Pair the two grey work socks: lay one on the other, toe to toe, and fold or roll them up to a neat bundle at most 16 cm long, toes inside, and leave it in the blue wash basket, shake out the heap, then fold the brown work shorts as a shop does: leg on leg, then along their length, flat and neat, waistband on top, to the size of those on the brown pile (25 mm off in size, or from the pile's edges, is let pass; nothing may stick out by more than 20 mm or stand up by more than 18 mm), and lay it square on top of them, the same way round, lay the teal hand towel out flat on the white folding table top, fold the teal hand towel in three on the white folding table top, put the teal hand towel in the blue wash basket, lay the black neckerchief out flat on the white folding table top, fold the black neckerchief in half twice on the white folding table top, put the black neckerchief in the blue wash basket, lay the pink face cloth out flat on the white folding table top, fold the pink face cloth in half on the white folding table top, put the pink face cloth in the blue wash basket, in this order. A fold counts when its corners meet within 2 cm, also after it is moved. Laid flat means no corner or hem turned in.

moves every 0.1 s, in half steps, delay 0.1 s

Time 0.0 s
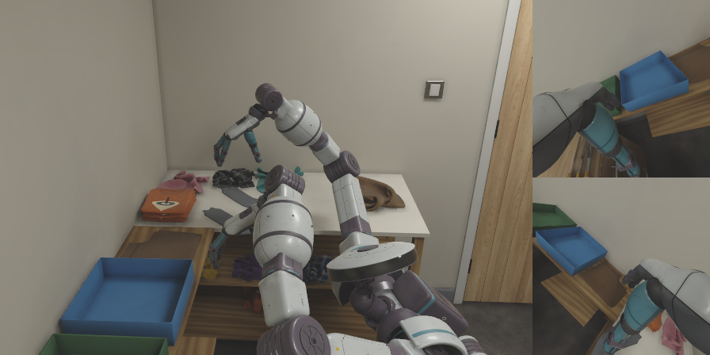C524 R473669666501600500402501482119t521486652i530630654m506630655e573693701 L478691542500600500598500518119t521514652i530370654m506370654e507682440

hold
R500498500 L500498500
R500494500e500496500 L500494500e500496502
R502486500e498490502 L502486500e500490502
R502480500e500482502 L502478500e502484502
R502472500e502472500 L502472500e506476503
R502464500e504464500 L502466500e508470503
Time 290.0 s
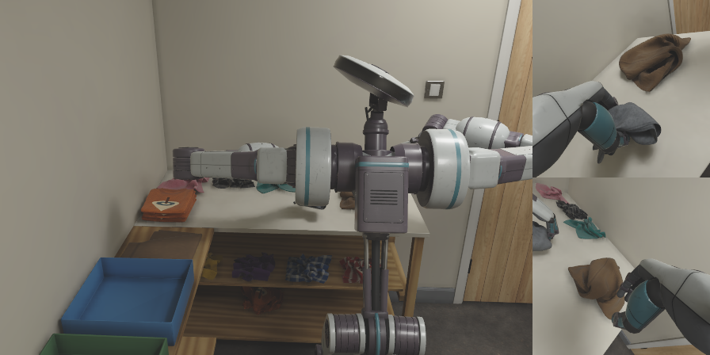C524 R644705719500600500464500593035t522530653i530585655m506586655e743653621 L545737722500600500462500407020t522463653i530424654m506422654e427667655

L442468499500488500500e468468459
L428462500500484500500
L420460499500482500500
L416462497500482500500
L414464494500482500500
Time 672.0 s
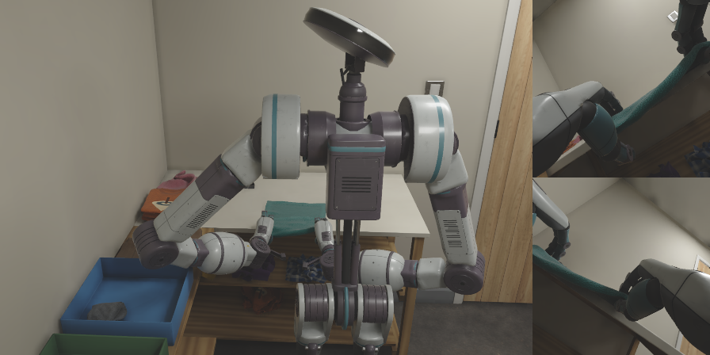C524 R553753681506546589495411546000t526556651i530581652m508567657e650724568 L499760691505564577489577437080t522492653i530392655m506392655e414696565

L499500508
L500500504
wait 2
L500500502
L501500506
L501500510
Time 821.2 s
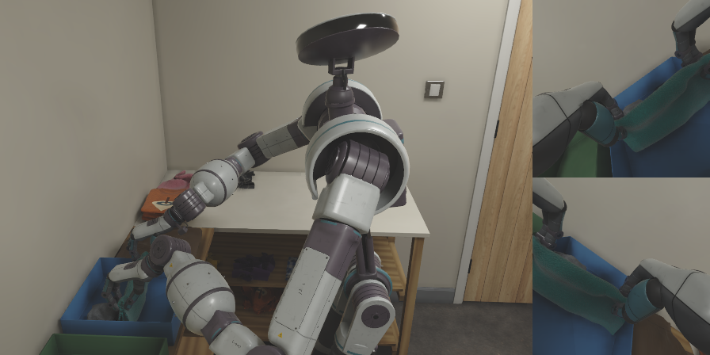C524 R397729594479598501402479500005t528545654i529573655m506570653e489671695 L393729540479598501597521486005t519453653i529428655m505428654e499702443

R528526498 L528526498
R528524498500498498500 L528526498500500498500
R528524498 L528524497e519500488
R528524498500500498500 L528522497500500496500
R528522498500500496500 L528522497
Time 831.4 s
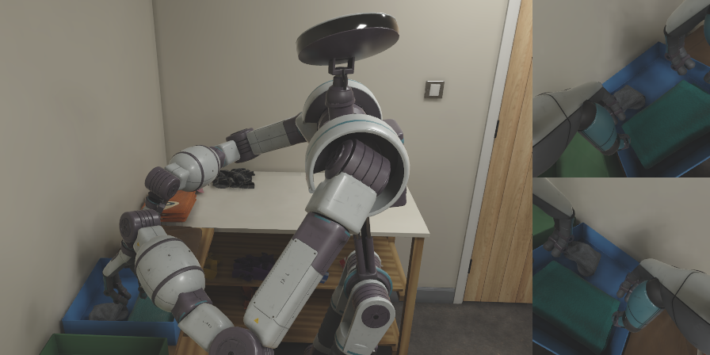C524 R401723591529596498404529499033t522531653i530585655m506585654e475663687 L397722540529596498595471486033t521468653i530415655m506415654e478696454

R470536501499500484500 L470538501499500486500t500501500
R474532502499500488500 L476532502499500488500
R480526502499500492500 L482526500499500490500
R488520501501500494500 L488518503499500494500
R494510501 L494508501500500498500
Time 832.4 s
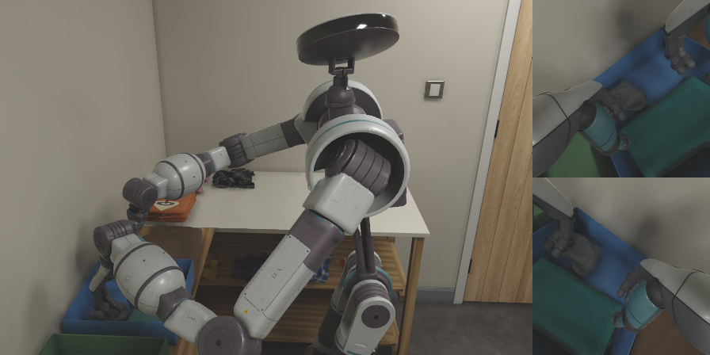C524 R394731591541591498409541499034t522531653i530585655m506585654e471666681 L391731540541591497590459487034t521469653i530415655m506415654e474696460

R502508502500500504500t500501500i500499500 L502508496500500504500t501494499i500506499m500502499
R504514502499502508500 L507514493501500508500t500500501i500501500m500501500
R504518502501502512500 L509518493501500512500t500501500i500498500
R504524500501500514500 L513524491501500514500
R504528500501500516500 L513526493503500516500t500501500
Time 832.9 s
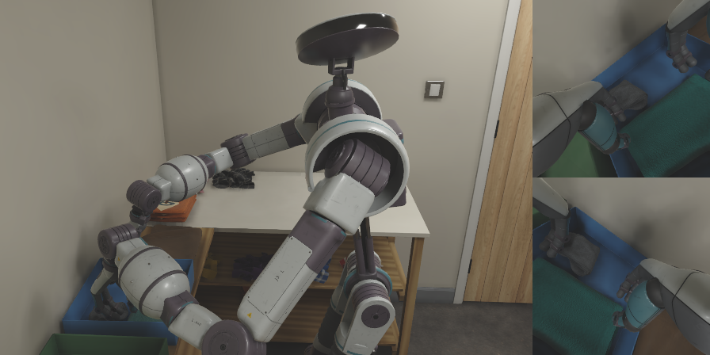C524 R394735591535594497406535500031t522532653i530584655m506584654e474668683 L392735539535594497593465486031t522467653i530417655m506416654e479698457

R504528500500500518500 L511530491502500518500
R506528501501500516500 L508530495501500516500
R506530501501500512500 L508532497501500512500
R504530500e510508503 L504530498
R504532500500500504500 L504530498500498504500
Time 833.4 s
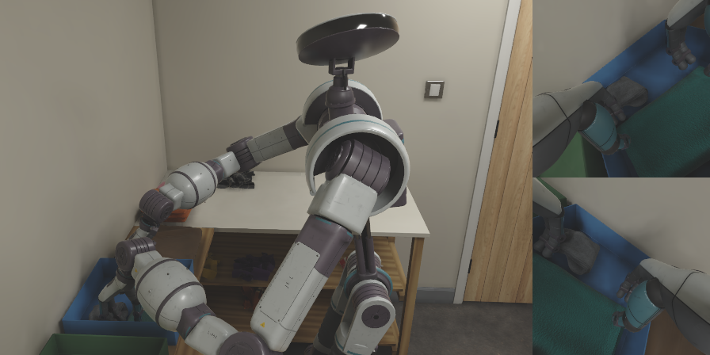C524 R395742592522597498403522500031t522532653i530584655m506584654e478672684 L394743538522597498596478486032t521468653i530416655m506416654e487702452

R500526500 L502524500
R502520500500500502500 L502520500500500502500
R502512498 L502514500
R502506498 L500506500
hold
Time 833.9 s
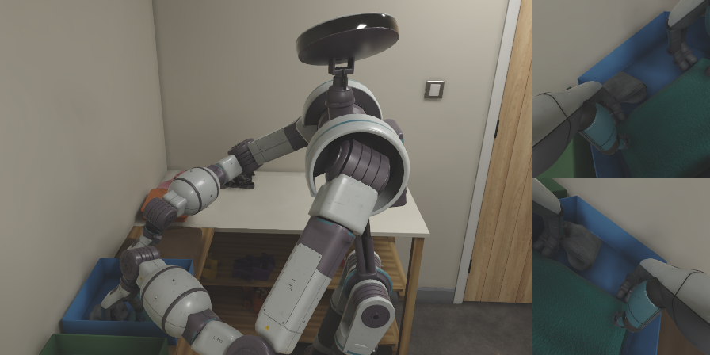C524 R395747592521598498402521500031t522532653i530584655m506584654e479673684 L394748538521598498597479487032t521468653i530416655m506416654e489703452

hold
L500502500
hold
hold
hold
Lt500499500
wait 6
Li501499500
hold
Li501498501
hold
hold
Li499498500
hold
Lt499500500
hold
hold
hold
Lt501500500i500499501
hold
hold
hold
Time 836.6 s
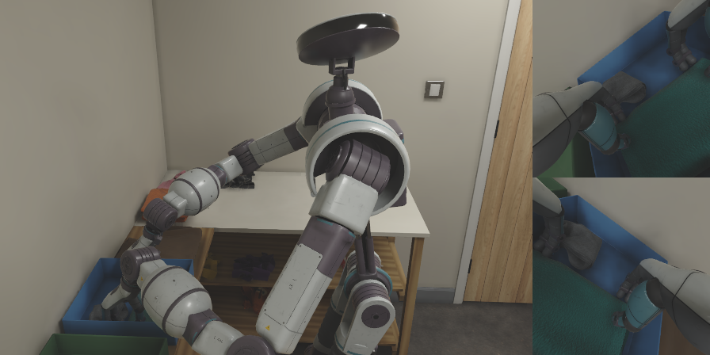C524 R396748592521598498402521500031t522532653i530584655m506584654e479674684 L394748538521598499597479486031t521468653i530416655m506416654e489703452

hold
Li500499500
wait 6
R500502500t500501500i500498500m500499500 Lt500498500i500502500m500502500
Rt500504500i500495500m500496500 Lt500495500i500506500m500505500
R498504500i500495500 L498502500
Rt500504500i500495500m500496500 Lt500495500i500506500m500505500
Rt500504500i500495500m500496500 L498502500t500495500i500506500m500505500
R500504500t500505500i500494500m500496500 L498502500t500495500i500506500m500505500
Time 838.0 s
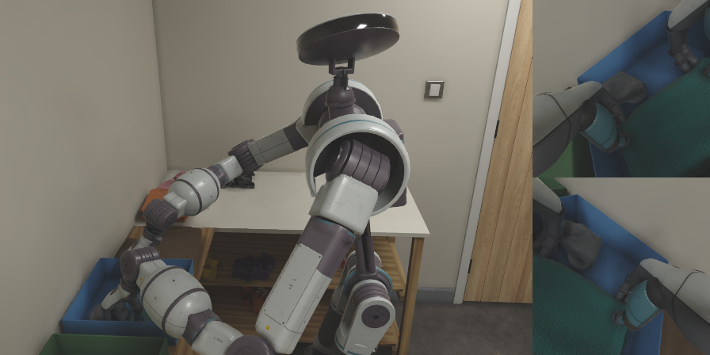C524 R395748592521598498402521500022t522536653i530577655m506579654e479674684 L394748538521598498597479487019t521463654i530424655m506423655e489703453

Rt500505500i500494500m500495500 Lt500494500i500506500m500505500
Rt500506500i500494500m500495500 Lt500493500i500507500m500505500
Rt500506499i500494499m500495500 Lt500493499i500507499m500505500
Rt500507499i500494499m500495500 Lt500492499i500508499m500505500
Rt500507499i500494500m500495500 Lt500496499i500508499m500505500
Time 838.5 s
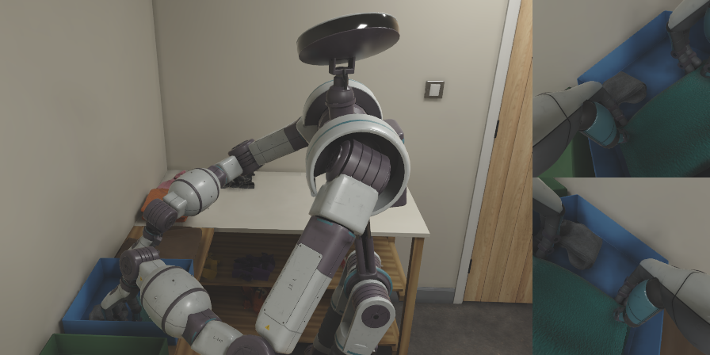C524 R395748591521598498402521500009t522540654i530569655m506572655e479674684 L394748538521598498597479487008t521459654i530431656m506431655e489703453

R498502502t500501500m500495500 Li500503499m500505500
Ri500494500m500494500 Lm500506500
Ri500493498m500494499 Lm500506500
Rm500493499 Lt501484496i499512497m500503498
Rt500510497i499494498m500497498 Lt503472490i499520493m501506495
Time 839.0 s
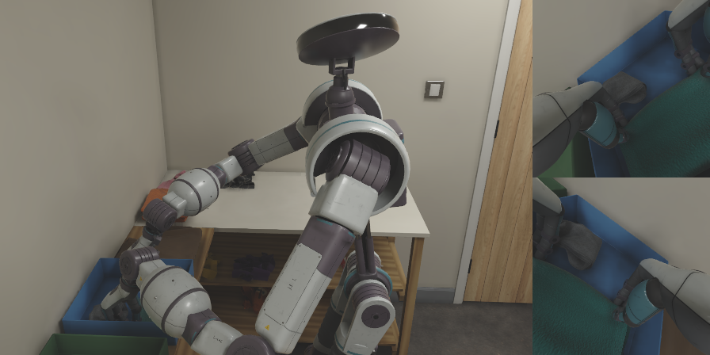C524 R395748592521598498402521500005t522538654i530562654m506565655e479674684 L394748538521598498597479487004t521459654i530433656m506437655e489703453

Rt502523493i499488495m500495496 Lt504462485i499526489m501510494
Rt503534488i498481492m501491495 Li498525489
Rt504536486i498478490m501490495
Ri497479490 Lt504463485
R500500500t503537485i496479490m501489494 L500500500i497526488m501510494
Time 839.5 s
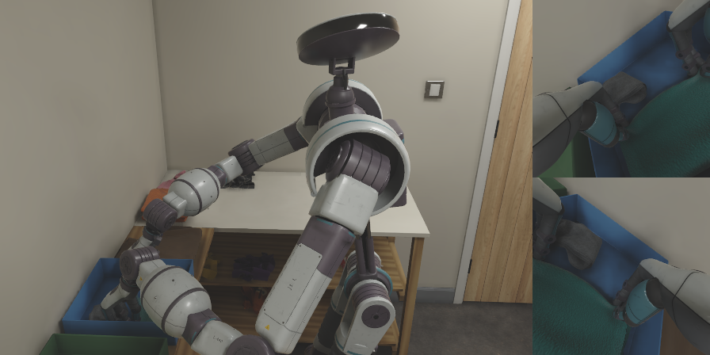C524 R395748592521598498402521500002t522541654i531561654m506565654e479674684 L394748538521598498597479487000t522457654i532435656m506439654e489703453

R500496500500500498500 L500496500500500498500t503462484m501509495
R500488500500500496500 L500490500500500496500
R502482500501500494500i497478489m500488494 L500484500501500494500m501509495
R504480502501500492500 L502480502499500492500
R506478503501498490500 L504478502499500490500e480486502
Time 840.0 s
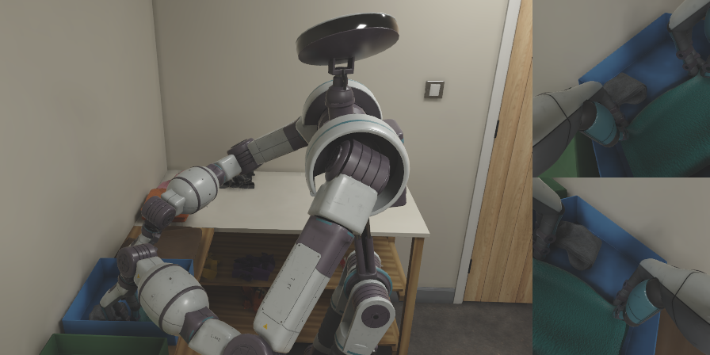C524 R396745592525597498403525500002t522541654i531562655m507565655e478672684 L394745538525597498596475487000t522457654i530435656m505439653e487702453

R508478503501498492500 L506478503499502492500
R510480503499500492500 L506478503499500492500
R514482505499500492500 L510482505501500492500
R514480505501500494500 L510482505501500494500
R514482505501500494500 L510484505499500494500
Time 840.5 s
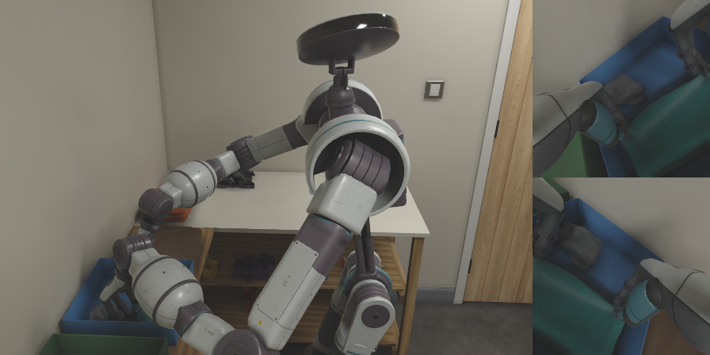C524 R399739593531595498405531499002t522541654i531562655m507565654e477670685 L396739539531595498594469487000t522457654i530435656m505440653e484700454

R516488505 L512488505499500494500
R512490505500500496500 L510492505
R508494503500500496500 L508494503500502496500
R504496500
hold
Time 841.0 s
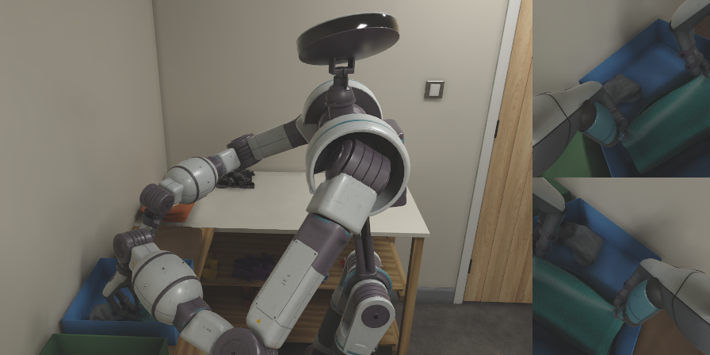C524 R402737594534594498406534500002t522541654i531561654m507565654e478669687 L399737540534594498593466486000t522457654i530435656m505440653e483699454

hold
hold
Li499510496
Li498492501
Li498492501
Li499492501
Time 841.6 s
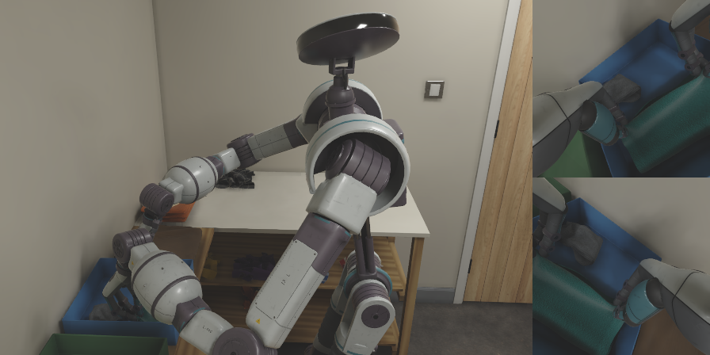C524 R402737594534594498406534500002t522541654i531562655m507565654e478669687 L399737540534594498593466486000t524445651i529423658m504437654e483699454

Li500492500
Li500492500
Li500492500
Li500492499
Li500492499
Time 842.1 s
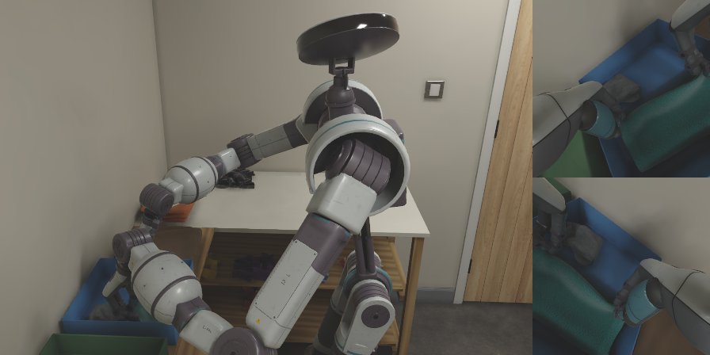C524 R402737594534594498406534500002t522541654i531561654m507565654e478669687 L399737540534594498593466486000t525421640i529407658m506447649e483699454

Li500492499
Li501493498
Li501497499
Li500500499
Li500504499
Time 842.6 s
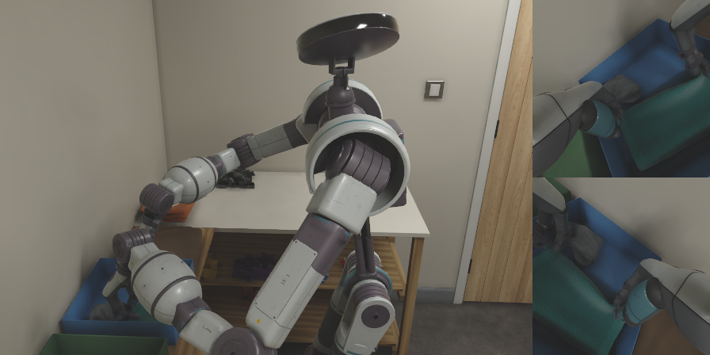C524 R402737594534594498406534500002t522541654i531561654m507565654e478669687 L399737540534594498593466486000t526419639i530399656m506448649e482699454

hold
Li500503499
Lt498514508i500512500m500490504
L498500502500498502500t497537514i500520499m499477505
L496502502500498504500t496542513i500513499m499474506
L494502501501500508500t498529507i500503499m500485502
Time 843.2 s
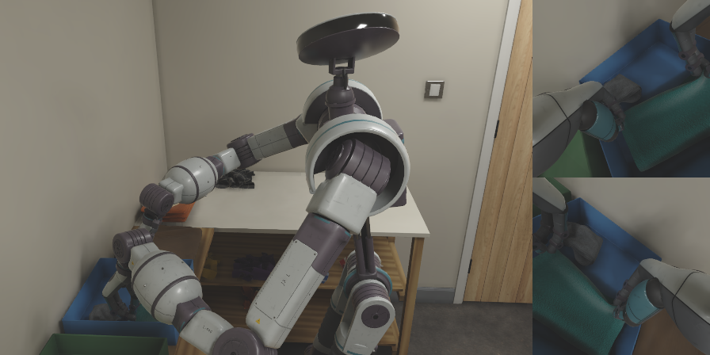C524 R402737594534594498406534500002t522541654i531561654m507565654e478669687 L398737540533594498593467487006t523450651i530419655m505427654e483700455

L490502501501500510500t499518502m500489501
L486502501501500514500
L484504503501500514500
L486504503501500514500
L488504503501500512500
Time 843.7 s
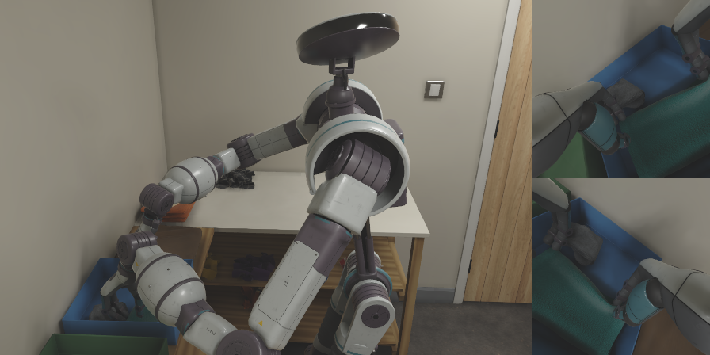C524 R402737594534594498406534500002t522541654i531561654m507565654e478669686 L394738540523597499596477487030t522467653i530417654m505417655e485700454

L490504501501500510500
L492504499499500508500
hold
hold
hold
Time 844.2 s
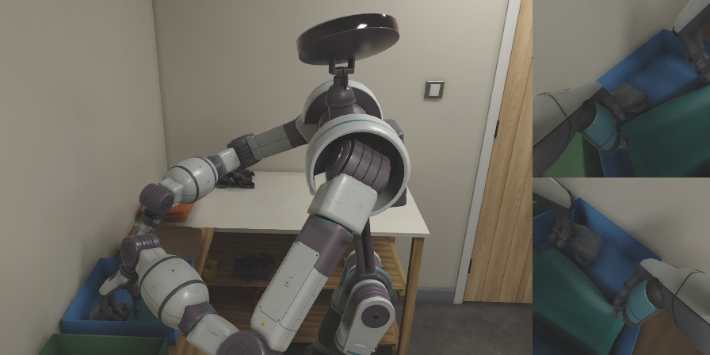C524 R402737594534594498406534500002t522541654i531561654m507565654e478669686 L392738541517599498598483486030t522467653i530417654m505416655e486701453

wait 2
L498504500
L498506502
L498510502502498502500
L498514502
L498518502
L498518502500500502500
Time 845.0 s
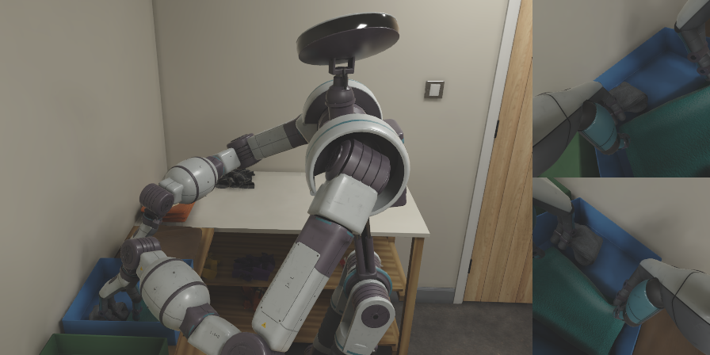C524 R402737594534594498406534500002t522541654i531561654m507565654e478669687 L392741541516599499598484487030t522467653i530417654m505416655e487702454

L498520502
L500522500
L500520500
L500516500
L500512502
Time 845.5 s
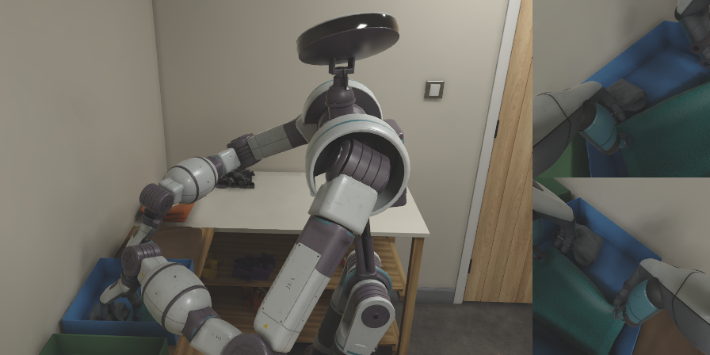C524 R402737594534594498406534500002t522541654i531561654m507565654e478669687 L391746541516599499598484487030t522467653i530417654m505416655e488703454

L502510500
L502506500
L500502500
Lt499500500
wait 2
Lt500498500i500501500m500503499
Lt500495500i500504500m500506499
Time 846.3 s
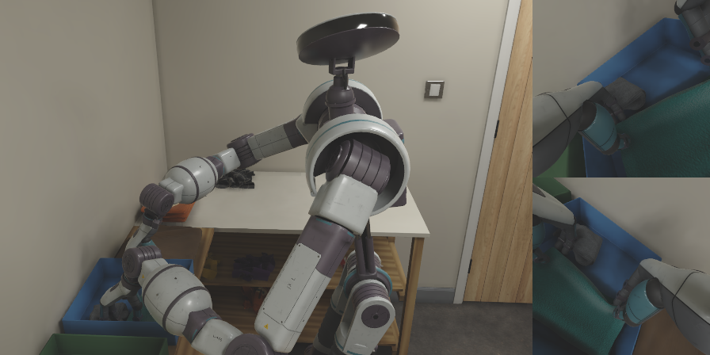C524 R402737594534594498406534500002t522541654i531561654m507565654e478669686 L391747541516599499598484487031t521467653i530417654m505417655e489704454

Lm500505500
Lt500496500i500504500m500504500
Lt500496500i500504500m500504500
Lt500496500i500504500m500505500
Lt500496500i500504500m500505500
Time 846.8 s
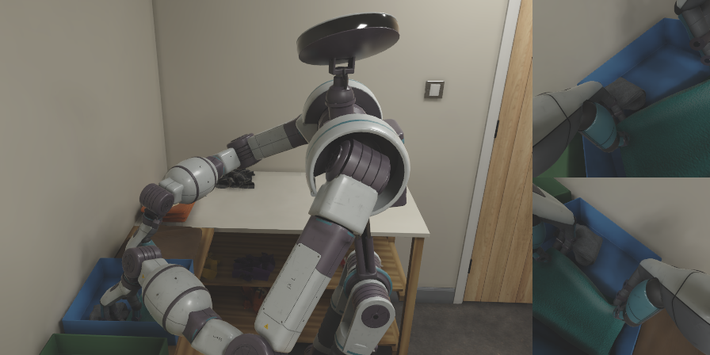C524 R402737594534594498406534500002t522541654i531561654m507565654e478669686 L391747541516599499598484487019t521462653i530423654m505424654e489704454

Lt500495500i500504500m500505500
Lt500495500i500504500m500505500
Lt500494500i500505500m500505500
Lt500493499i500505500m500506500
Lt500498499i500505500m500506499
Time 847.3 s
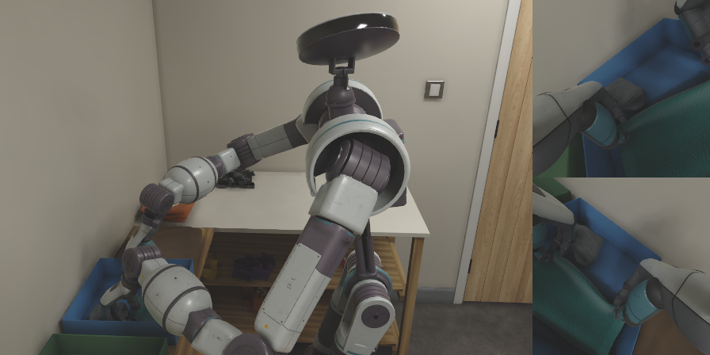C524 R402737594534594498406534500002t522541654i531561654m507565654e478669686 L391747541516599499598484487009t522459654i530429655m505430655e489704454

Li500506500m501507499
Li500507499m501508498
Li500507499
Lt500493498i499505498m500503498
Lt501480494i499512495m500506497
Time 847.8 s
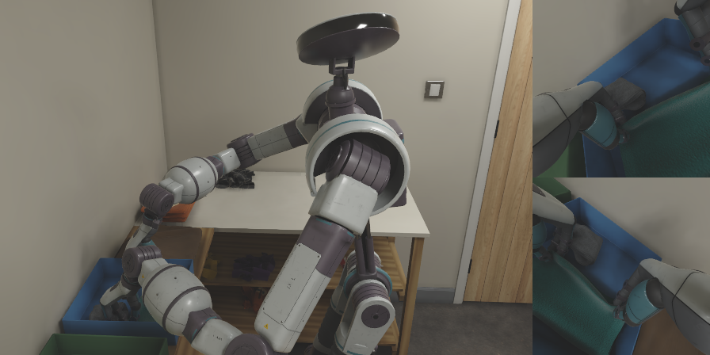C524 R402737594534594498406534500002t522541654i531561654m507565654e478669686 L391747541516599499598484487004t522460654i530435655m506437655e489704454

Lt502468488i499519491m501510494
Lt503465486i499522490m501511494
hold
L498502500
R500500500 Lt503466486i498522490m502511494
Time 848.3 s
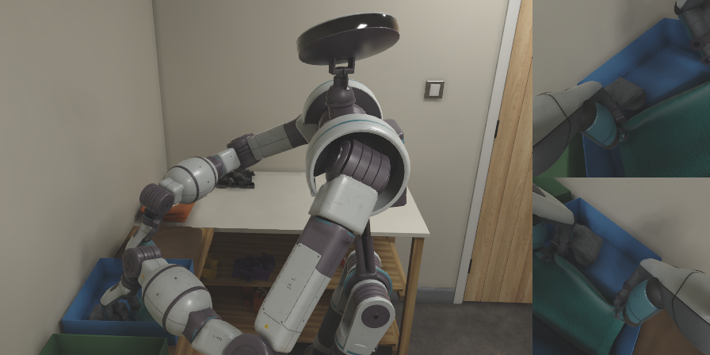C524 R402737594534594498406534500002t522541654i531562654m507565654e478669686 L391747541516599499598484487000t522457653i530435655m505438654e489704455

L498502500
hold
hold
Lm499512494
hold
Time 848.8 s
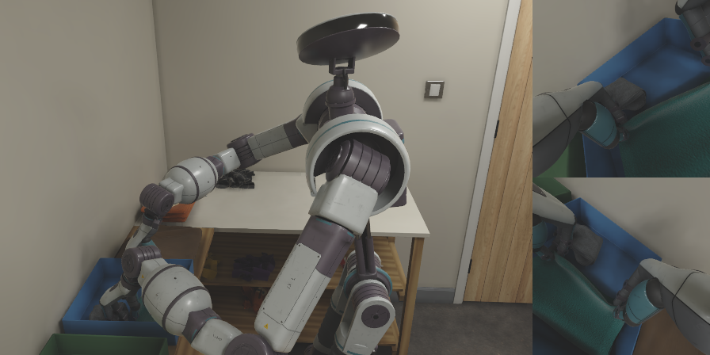C524 R402737593534594498406534500002t522541654i531562654m507565654e478669686 L391747541516599499598484487000t523457653i532436655m507437655e488704455

hold
Lt503465486i497522490
hold
hold
Li499523489m502511494
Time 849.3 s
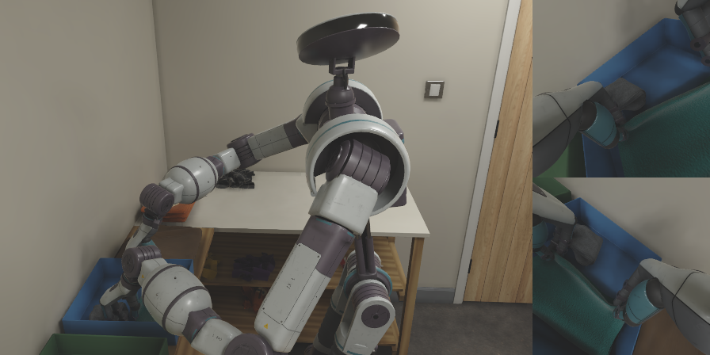C524 R402737594534594498406534500002t522541654i531562655m507565654e478669687 L391747541516599499598484487000t521457653i529436655m505438654e488704455

hold
Lm501512494
hold
hold
L500498500t503464485
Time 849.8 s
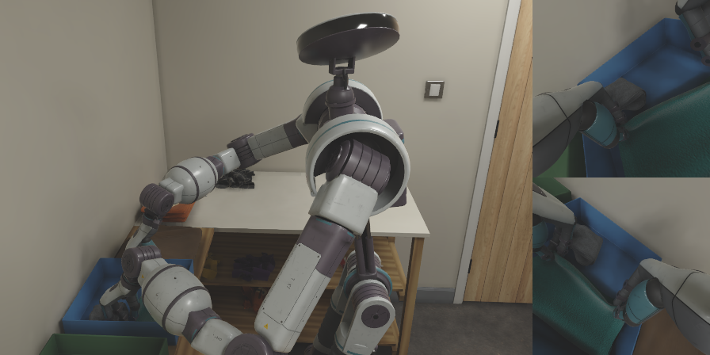C524 R402737594534594498406534500002t522541654i531562654m507565654e478669686 L391747541516599499598484487000t523457654i531436655m504440654e488704455

L502494500500502498500
L504488500501502494500
L506484501501502492500
L506480501499500490500
L508478499499500490500
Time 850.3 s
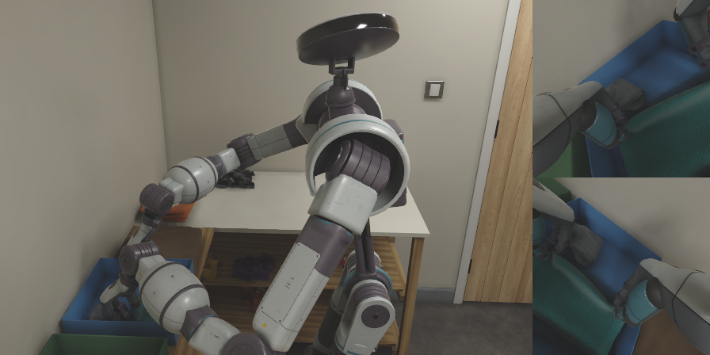C524 R402737594534594498406534500002t522541654i531561654m507565654e478669687 L393744541521598499597479486000t523457654i531436655m504440654e486702455

L508478499499502490500
L512480499499502490500
L514480499499500490500
L514480499499500490500
L514484497499500490500
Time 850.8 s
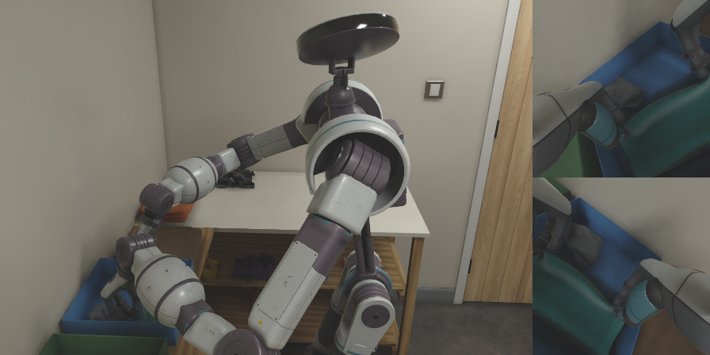C524 R402737594534594498406534500002t522541654i531561654m507565654e478669687 L396739541529596498595471486000t523457654i531436655m504440654e484701455

L512486499501500492500
L510490499501500494500
L508494499501500494500e492494495
Re498494504
hold
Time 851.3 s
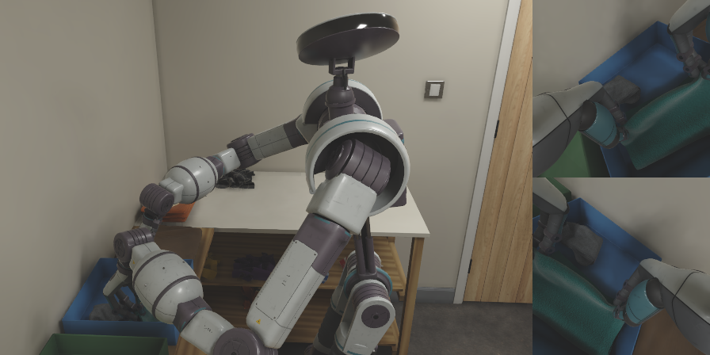C524 R402737594534594498406534500002t522541654i531561654m507565654e478668687 L399737540534594498593466486000t523457654i531437655m504440654e482700454

hold
hold
hold
L500498500
hold
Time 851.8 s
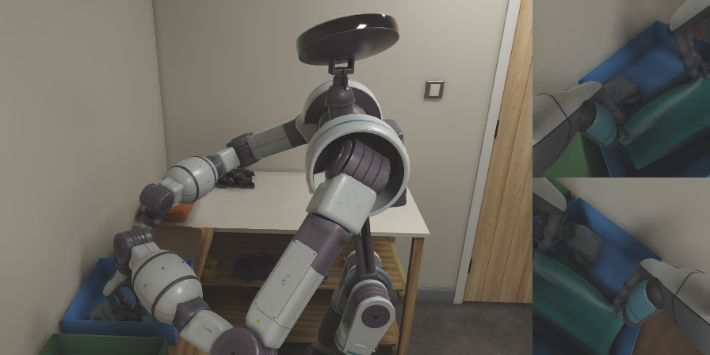C524 R402737594534594498406534500002t522541654i531561654m507565654e477668687 L399736541534594498593466486000t523457654i531437655m504440654e482700455

L500498500
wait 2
R504496500 L502498502
R508492503 L504494504
R512488505500502500500 L507492507
R515484507 L509492509498500502500
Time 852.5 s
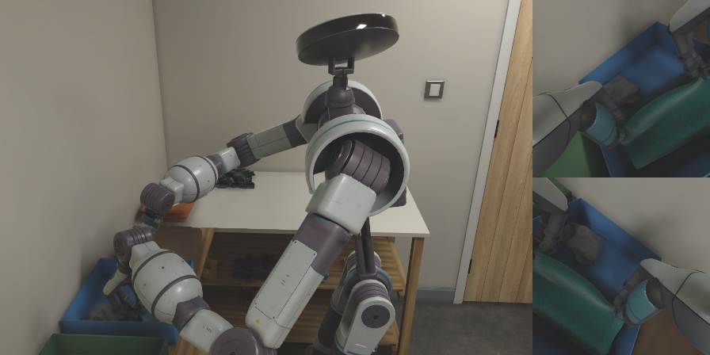C524 R403736594534594498406534500002t522541654i531561654m507565654e478667688 L399735541534594498593466486000t523457654i531437655m504440654e482700455

R517484508500502500500 L509492511
R515484507500502502500 L507492511
R512488505 L503494508
R510492503500502500500 L501496506
L500498504500500502500
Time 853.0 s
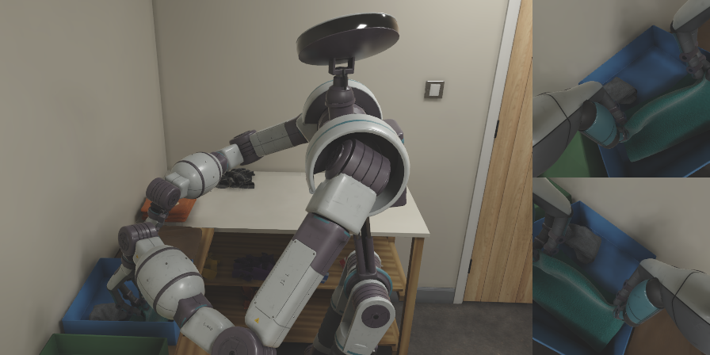C524 R406732595533594498406533501002t522541654i531561654m507565654e480666691 L401734544533594497593467486000t523457654i531437655m504440654e482700456

R500500502502502500500 L498502502
R496504502 L496508502500500504500
R494510499500500498500 L492510501
R490516499 L488514501500500504500
R488520501 L484518501
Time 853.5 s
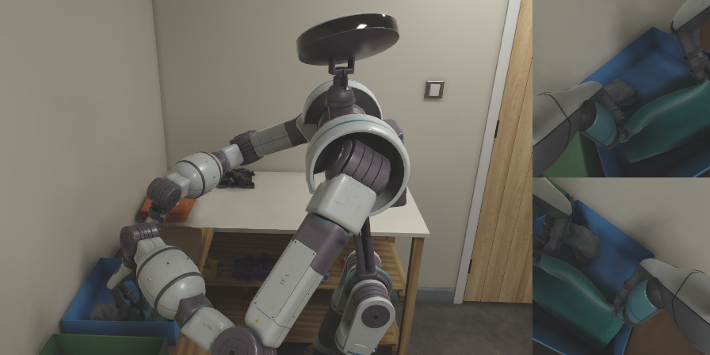C524 R406734596533594498406533502002t522541654i531561654m507565654e480667690 L400735544531595497594469487000t523457654i531437655m504440654e482700456

R486522501 L482522502502500504500
R488524501 L482520502
R488522501 L486518501500500504500
R490520501 L488518501500500504500
R490520501 L490518501
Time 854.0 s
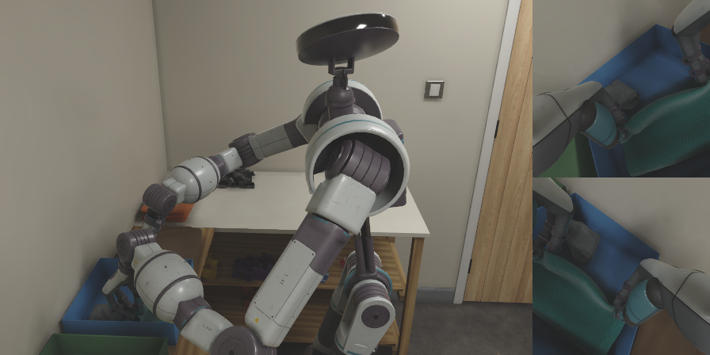C524 R403739596534594498406534502002t522541654i531561654m507565654e479669688 L395740544528596497595472487000t523457654i531437655m504440654e482701458

R492520501 L490516501502500504500
R492520499 L492514501
R494520499e495500493 L494516499500500504500
R494518499 L494514501
R494514501500500500500 L494512501
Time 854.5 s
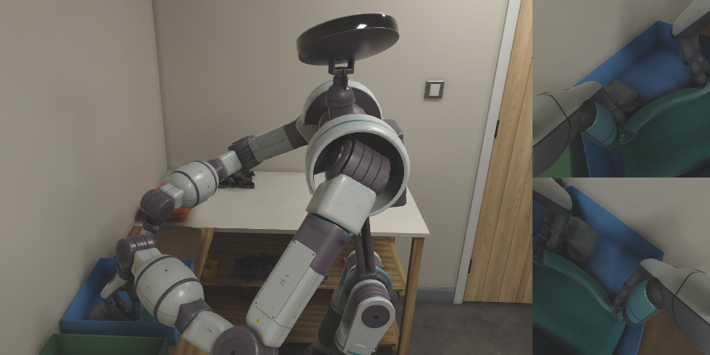C524 R401744596534594498406534502002t522541654i531561654m507565654e479670686 L393744545525597498596475487000t523457654i531436655m504440654e483702458

R496512502 L496510500502500502500
R498510502 L496508500
R498504500 L498502500500500502500
hold
hold
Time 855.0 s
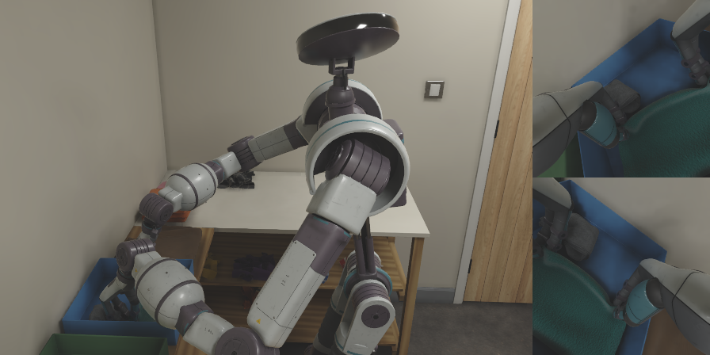C524 R400746596534594498406534503002t522541654i531561654m507565654e479671686 L392746545524597498596476487000t523457654i531436655m504440654e484703459

hold
hold
hold
L500502500
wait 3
Rt503533487i498481491m500491495 Lt502468487i497519491m502508495
Rt501519494i499496497m499500498 Lt501482494i498506496m502497498
Rt500502498i500510499m499511499 Lt499500498i498490500m501486500
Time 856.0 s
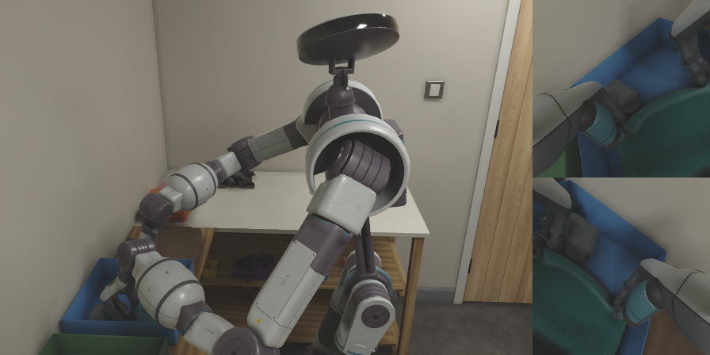C524 R400746596534594498406534503002t521541654i529562655m507565654e479671686 L392746545524597498596476487000t523457654i534437655m504439654e484703459

Rt500495499i500517501m499514500 Lt498506500i498485501m501486500
Rt500492500i500516500m500513501 Lt500509501i498486500m501485501
Rm500506501 Li498490500m501491501
Rt500498500i500502499m500501500 Lt500503500i499497499m500497500
Ri500499500 Li500501500
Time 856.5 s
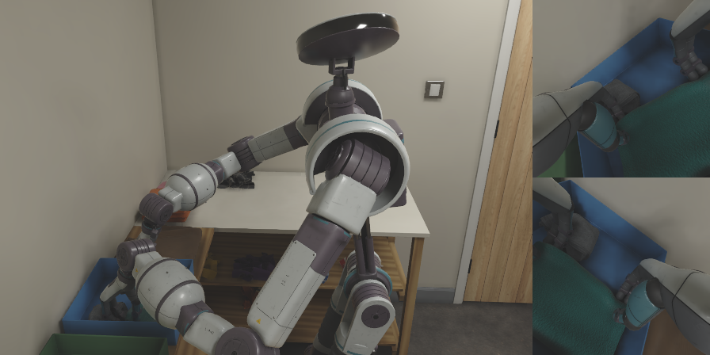C524 R400746596534594498406534502024t521536653i530581654m506580655e479671686 L392746545524597498596476487024t521464654i530419655m506419655e484703458

Lt500499500
hold
Rt500500501i500499500
hold
R500498500 L500498500
R500492500 L500494500
R500484500500502498500 L500488498
R500478502 L500480498
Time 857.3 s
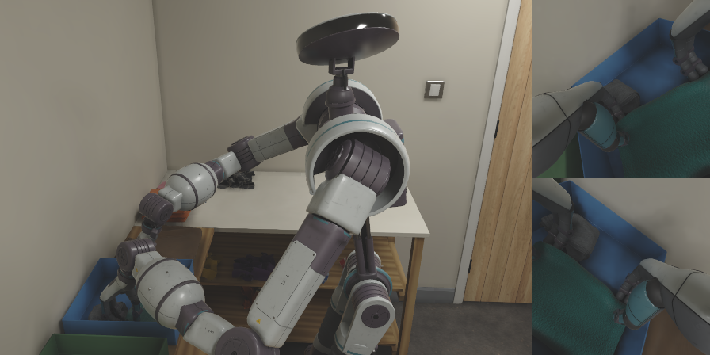C524 R400745596534594498406534503023t521536654i530579654m506580654e478670686 L392745545524597498596476487022t522463653i530421655m506421654e483702458

R500472502 L500474498502500498500
R500468502 L500468498500500496500
R498464502 L501466494
R498464502 L503464494500500496500
R498464502 L503466492500500496500
